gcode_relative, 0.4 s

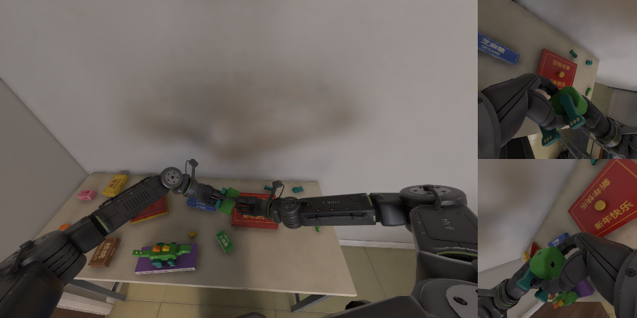R 472 -74 214, 34 94 6, 52 -13 -85, 51, tips 13 4 103, 20 65 105, 4 69 105, -7 28 80, -17 34 79. L 480 -49 217, -54 -83 -15, -49 17 85, 43, tips 12 -12 105, 19 -68 105, 6 -68 105, -8 -27 63, -15 -30 57. Base. Camera 135 -18 745, 70 -15 -70, -21 -98 0

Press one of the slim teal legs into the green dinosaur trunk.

T1 G91 G1 X0.0 Y0.0 Z0.0 A0.0 B0.0 C0.0 S70.8
T1 M100 (thumb) -0.1 0.8 1.5
T1 M100 (index) 0.2 17.0 -2.4
T1 M100 (middle) 0.7 3.3 1.0
T1 M100 (ring) -0.7 5.0 -14.2
T1 M100 (little) -1.8 1.6 -15.8
T2 G91 G1 X0.0 Y0.0 Z0.0 A0.0 B0.0 C0.0 S28.8
T2 M100 (ring) 0.2 0.9 2.7
T2 M100 (little) -0.9 1.5 4.4
